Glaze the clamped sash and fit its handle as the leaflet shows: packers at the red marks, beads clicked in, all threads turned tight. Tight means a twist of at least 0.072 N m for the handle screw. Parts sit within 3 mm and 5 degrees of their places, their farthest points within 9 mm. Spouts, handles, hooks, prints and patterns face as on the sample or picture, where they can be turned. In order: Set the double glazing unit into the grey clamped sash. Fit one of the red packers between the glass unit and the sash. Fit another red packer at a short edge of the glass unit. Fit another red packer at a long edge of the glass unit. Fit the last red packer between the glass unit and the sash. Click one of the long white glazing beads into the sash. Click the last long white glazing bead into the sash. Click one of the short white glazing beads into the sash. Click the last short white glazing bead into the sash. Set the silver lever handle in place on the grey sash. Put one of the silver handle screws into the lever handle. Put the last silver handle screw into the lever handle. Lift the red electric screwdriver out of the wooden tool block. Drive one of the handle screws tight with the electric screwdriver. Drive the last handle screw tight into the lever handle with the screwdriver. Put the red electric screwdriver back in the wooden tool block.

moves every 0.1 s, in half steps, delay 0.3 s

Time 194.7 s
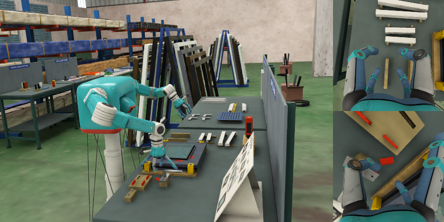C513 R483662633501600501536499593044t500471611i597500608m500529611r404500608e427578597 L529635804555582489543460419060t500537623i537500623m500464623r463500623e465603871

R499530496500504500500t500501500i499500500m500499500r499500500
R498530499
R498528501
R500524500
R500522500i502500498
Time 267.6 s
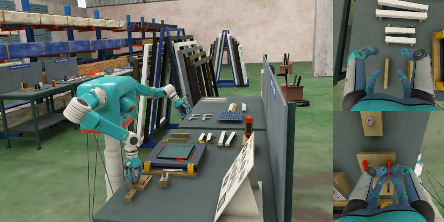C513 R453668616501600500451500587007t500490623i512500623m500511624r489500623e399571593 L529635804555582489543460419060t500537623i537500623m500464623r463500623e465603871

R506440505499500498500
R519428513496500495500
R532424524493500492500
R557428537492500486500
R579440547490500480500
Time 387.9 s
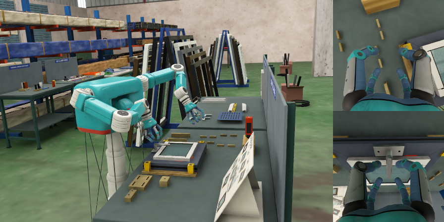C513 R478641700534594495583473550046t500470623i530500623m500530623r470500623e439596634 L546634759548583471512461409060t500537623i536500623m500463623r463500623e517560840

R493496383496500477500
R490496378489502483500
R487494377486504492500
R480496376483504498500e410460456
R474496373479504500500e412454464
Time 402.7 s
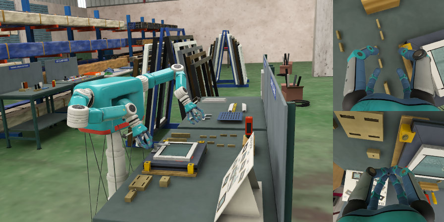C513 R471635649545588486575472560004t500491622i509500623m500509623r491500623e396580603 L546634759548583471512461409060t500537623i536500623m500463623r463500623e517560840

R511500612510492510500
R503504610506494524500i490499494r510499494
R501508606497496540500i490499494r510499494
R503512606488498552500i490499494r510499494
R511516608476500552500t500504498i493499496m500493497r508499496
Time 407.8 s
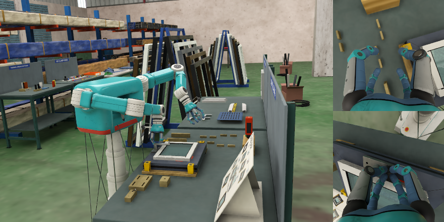C513 R478656711493595470575525561011t500487623i513500623m500512622r488500623e455586663 L546634759548583471512461409060t500537623i536500623m500463623r463500623e517560840

R499498503
R500492504m500501500
R500488504
R502476508t500499501
R501468511
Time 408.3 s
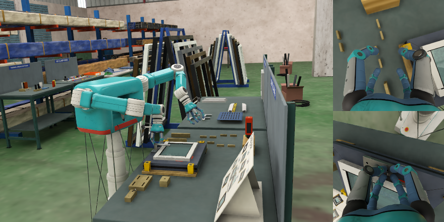C513 R478656711493595470575525561014t500486623i514500623m500514623r485500623e455586663 L546634759548583471512461409060t500537623i536500623m500463623r463500623e517560840

R501466511
R499472507
R498482505
R499490503
hold
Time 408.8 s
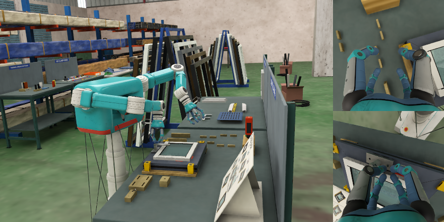C513 R479650713493595469575525561016t500485624i514500623m500515623r485500623e456583664 L546634759548583471512461409060t500537623i536500623m500463623r463500623e517560840

hold
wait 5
R498492501t500492500i509500501m500508501r492500500
R499484498t500484500i517500501m500516501r484500500
R498470488502496499500t500479500i522500500m500521500r479500500
R496460472507490496500
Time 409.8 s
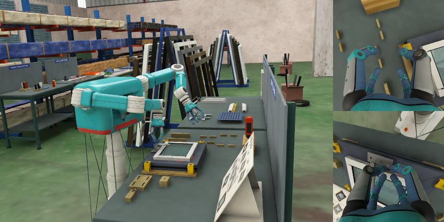C513 R479648714493595469575525561016t500485624i514500623m500515623r485500623e456582665 L546634759548583471512461409060t500537623i536500623m500463623r463500623e517560840

R492460448514482492500
R485464424519474489500
R479476404522468486500
R474484394524464482500
R472490399522466481500
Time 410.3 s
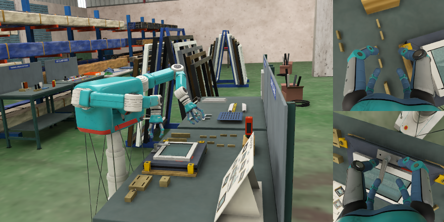C513 R478640706499597476569518570058t500463624i536500623m500535623r464500623e454578655 L546634759548583471512461409060t500537623i536500623m500463623r463500623e517560840

R473492414518470483500
R481494440511478487500
R488494461507486492500
R495494482504492495500
hold
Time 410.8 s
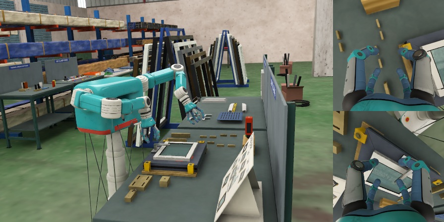C513 R473637683518598496548495588060t500463624i537500623m500537623r463500623e432576621 L546634759548583471512461409060t500537623i536500623m500463623r463500623e517560840

hold
hold
Rt500498500i503500501m500502501r497500500
Rt500490502i514500502m500511502r486500501
Rt500477503i535500500m500523503r462500498
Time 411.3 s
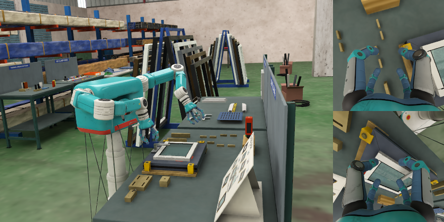C513 R471636678522597501541489590060t500463624i537500623m500537623r463500623e424576615 L546634759548583471512461409060t500537623i536500623m500463623r463500623e517560840

Rt500472501i546500492m500531500r450500490
Rt500476498i541500487m500527498r455500485
Rt500484497i524500489r472500485
Ri511500493r488500491
Rt500496499i509500493r494500495
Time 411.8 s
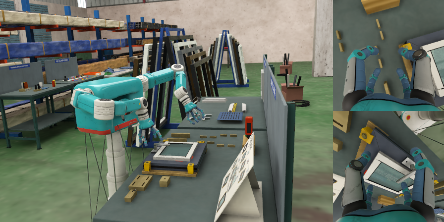C513 R471636678522598501541490590109t500439626i573500623m500561626r424500621e424576615 L546634759548583471512461409060t500537623i536500623m500463623r463500623e517560840

Ri507500494
R498500496t500508500i506500495m500492500
R497500490498498501500t500512500m500488500
R494502476497492504500t500511499
R491506462497488504500t500509499m500491499e473490483
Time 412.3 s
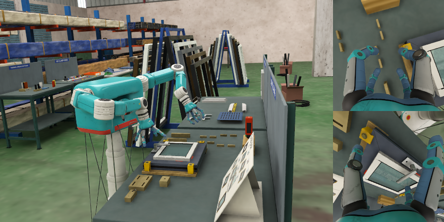C513 R471636678522598501541490590126t500427624i593500611m500572624r404500608e424576615 L546634759548583471512461409060t500537623i536500623m500463623r463500623e517560840

R490510448497484504500t500506499m500490499
R487510439497482504500t500506500m500490500
R486508433496480505500t500505500m500489500
R485506431496478505500t500506500m500488499
R485504431496478505500t500507500m500489497
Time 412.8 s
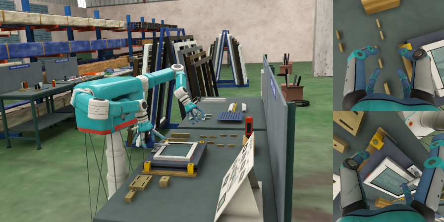C513 R470638668519598501532493594099t500443623i596500609m500555623r403500608e418574611 L546634759548583471512461409060t500537623i536500623m500463623r463500623e517560840

R485500431497478506500t500508500m500488493
R485498431497478506500t500508500m500487489
R485498431497478504500t500508498m500488491
R487498430497478504500t500508496m500489494
R485496431497478506500t500510493m500489498
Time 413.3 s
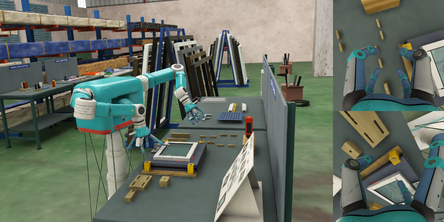C513 R466640651515599501515497599075t500451623i596500609m500540621r403500608e405572605 L546634759548583471512461409060t500537623i536500623m500463623r463500623e517560840

R485496431497478506500t500512490m500489499
R485498431497478504500t500512492
R485498431497478504500t500509495m500494500
R485498431498478505500t500506498m500495500e478486498
R486500433498478505500t500505499e486490499
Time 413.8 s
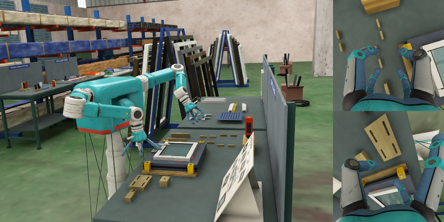C513 R462640630510599501493500600040t500468615i596500609m500522612r403500608e394569602 L546634759548583471512461409060t500537623i536500623m500463623r463500623e517560840

R488504432498478505500t500504500
R487514434498480505500t500507500
R486524437497480504500
R486530441499482503500t500505500
R488536445499482503500t500500499m500498499
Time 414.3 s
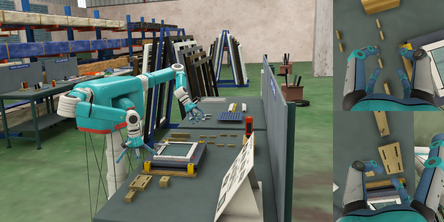C513 R459641614506600501475501597025t500477611i596500609m500516611r403500608e388567601 L546634759548583471512461409060t500537623i536500623m500463623r463500623e517560840

R490540453499484503500t500502498i497500503m500495497r502500502
R491538462499488503500t500502500i501500500m500501500r501500500
R493532474499492503500m500502501
R496528484498494501500t500501501r499500499
R498522492r498500498
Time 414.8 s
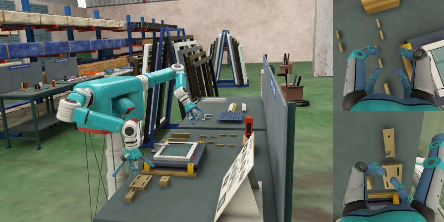C513 R456651597502600501458500591017t500483610i595500609m500513610r404500609e387572601 L546634759548583471512461409060t500537623i536500623m500463623r463500623e517560840

R499520498r498500498
R498518501500500500500r497500497
R498518501r498500498
R498516501r498500498
R498518501
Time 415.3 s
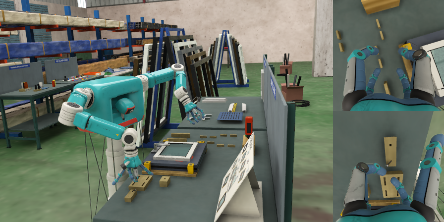C513 R455658594501600500455500589018t500484611i595500610m500516611r407500611e388577601 L546634759548583471512461409060t500537623i536500623m500463623r463500623e517560840

R498516501
R498514501r498500498
R500510500
R500506500r496500496
hold
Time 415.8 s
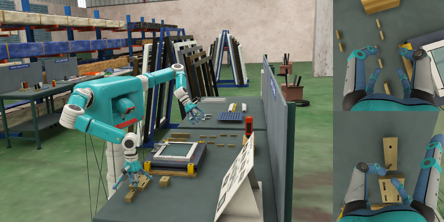C513 R455664594501600500455500589018t500484611i595500610m500516611r408500612e389580602 L546634759548583471512461409060t500537623i536500623m500463623r463500623e517560840

R498498501
hold
R498498501
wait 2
R498504501t500501499i501500499m500498498
R498510501t500503498i499500501m500494497r498500498
R498516501t500501499i501500499m500498499r496500496
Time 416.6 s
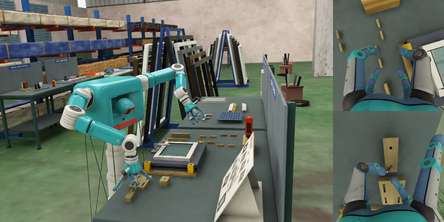C513 R455665593501600500455500589018t500484611i595500610m500516611r408500612e390581602 L546634759548583471512461409060t500537623i536500623m500463623r463500623e517560840

R499518503500498500500t500502499i500500499m500496498r497500498
R499514503t500503499i497500503m500496498r501500500
R500508500t500499501i502500498m500500501r496500496e507498501
R500506500t500501500i502500498m500498500r498500498e507498501
R500502500t500499502i504500496m500503503r495500496
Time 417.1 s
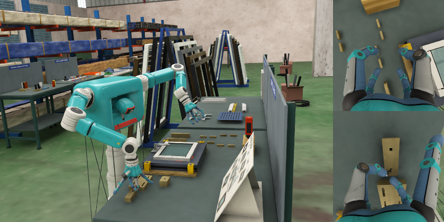C513 R455669594501600501454500589012t500487610i594500611m500512609r407500612e391583602 L546634759548583471512461409060t500537623i536500623m500463623r463500623e517560840

hold
hold
R498498501
Rm500501500
hold
hold
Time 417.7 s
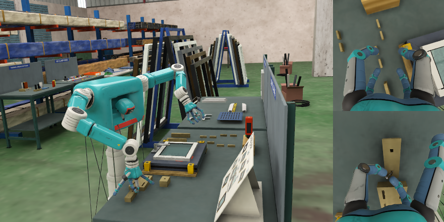C513 R455671594501600501454500589013t500487611i596500608m500513611r403500608e392583602 L546634759548583471512461409060t500537623i536500623m500463623r463500623e517560840

hold
R498498501
R498500501
hold
R500500500
R500500500
R498500501
Rt500499500
hold
R498500501
hold
Rt500504501m500496501
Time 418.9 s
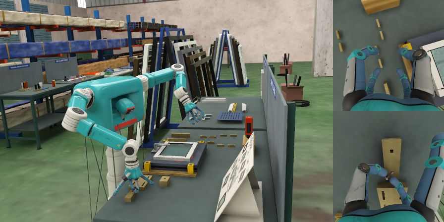C513 R455671594501600501454500589013t500487611i596500608m500513611r403500608e392583602 L546634759548583471512461409060t500537623i536500623m500463623r463500623e517560840

hold
Rt500504500m500496500
Rt500505500m500495500
Rt500505500m500495500
hold
Rt500499500m500499500
Rt500501498i498500502m500496497r502500502
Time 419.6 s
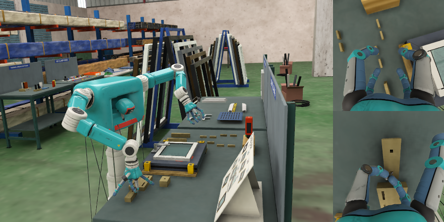C513 R455671594501600501454500589002t500493611i596500608m500508611r403500608e392583602 L546634759548583471512461409060t500537623i536500623m500463623r463500623e517560840

R498498501t500502497i496500503m500495496r505500504
R500498500t500504498i495500504r506500505
R500498500t500503499i495500504m500497498r505500504
Rt500502500i496500503m500498499r505500504
Ri496500503r505500503
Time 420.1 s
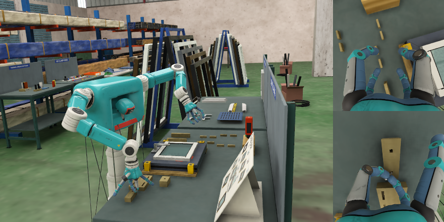C513 R455671594501600501454500589000t500494610i594500610m500506610r406500611e392583602 L546634759548583471512461409060t500537623i536500623m500463623r463500623e517560840

Rr503500502
Ri497500502r502500501
Rt500502499i497500502r501500501
Rt500502498m500497498r502500501
Rt500503498i497500502m500496498r503500502
R498496501i497500502m500495497r504500502
R498494501t500502499i497500502m500497498r503500502
R500492500i499500501m500497499r501500500
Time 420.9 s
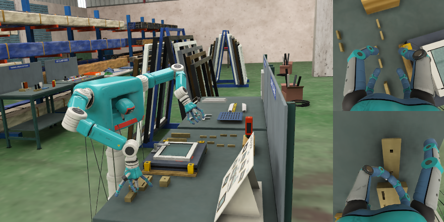C513 R455671594501600501454500589000t500494611i587500615m500507610r413500616e392583602 L546634759548583471512461409060t500537623i536500623m500463623r463500623e517560840

Rr499500499
Ri501500499r498500499
R498496501i501500499m500497498r497500499
hold
hold
